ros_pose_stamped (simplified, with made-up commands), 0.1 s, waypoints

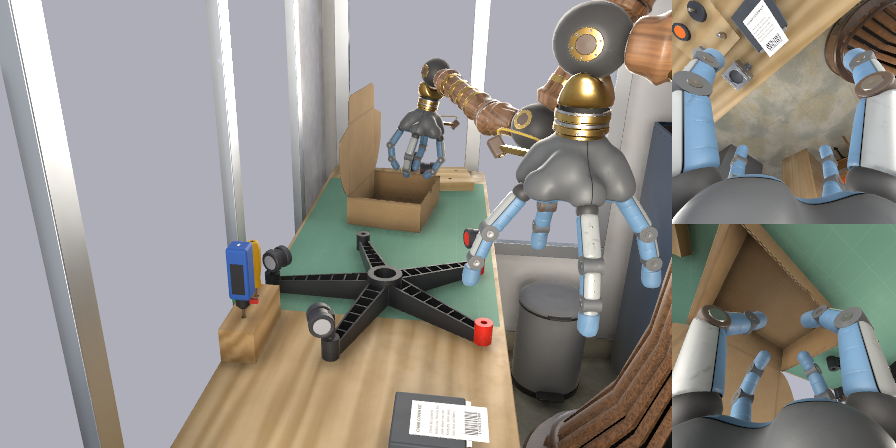R 568 -534 926, 21 2 -98, 32 94 9, 73, tips 0 -46 179, 46 0 179, -1 46 178, -46 0 179. L 450 524 1126, 0 0 -100, 0 -100 0, 195, tips 0 110 179, 110 0 179, 0 -110 179, -110 0 179. Base. Camera 687 1234 1491, 6 -92 -39, -100 -5 -2
right_pose: {position: {x: 0.5678, y: -0.5337, z: 0.9260}, orientation: {x: 0.166, y: 0.980, z: 0.029, w: 0.101}}
right_gripper: {position: 0.0728}
right_thumb: {thumb_x: 0.0000, thumb_y: -0.0462, thumb_z: 0.1785}
right_index: {index_x: 0.0457, index_y: 0.0000, index_z: 0.1787}
right_middle: {middle_x: -0.0007, middle_y: 0.0462, middle_z: 0.1782}
right_ring: {ring_x: -0.0458, ring_y: 0.0001, ring_z: 0.1787}
left_pose: {position: {x: 0.4505, y: 0.5243, z: 1.1263}, orientation: {x: 1.000, y: 0.000, z: -0.001, w: 0.000}}
left_gripper: {position: 0.1954}
left_thumb: {thumb_x: 0.0000, thumb_y: 0.1097, thumb_z: 0.1788}
left_index: {index_x: 0.1097, index_y: 0.0000, index_z: 0.1788}
left_middle: {middle_x: 0.0000, middle_y: -0.1098, middle_z: 0.1788}
left_ring: {ring_x: -0.1098, ring_y: 0.0000, ring_z: 0.1788}
base: {forward: 0.0000, left: 0.0000, turn_left: 0.000}

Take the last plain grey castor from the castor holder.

right_pose: {position: {x: 0.5580, y: -0.5905, z: 0.9258}, orientation: {x: 0.214, y: 0.972, z: 0.028, w: 0.098}}
right_gripper: {position: 0.0729}
right_thumb: {thumb_x: 0.0000, thumb_y: -0.0463, thumb_z: 0.1785}
right_index: {index_x: 0.0464, index_y: -0.0001, index_z: 0.1782}
right_middle: {middle_x: -0.0006, middle_y: 0.0463, middle_z: 0.1782}
right_ring: {ring_x: -0.0459, ring_y: 0.0000, ring_z: 0.1787}
left_pose: {position: {x: 0.4503, y: 0.5243, z: 1.1260}, orientation: {x: 1.000, y: 0.000, z: -0.001, w: 0.000}}
base: {forward: 0.0002, left: -0.0009, turn_left: 0.001}
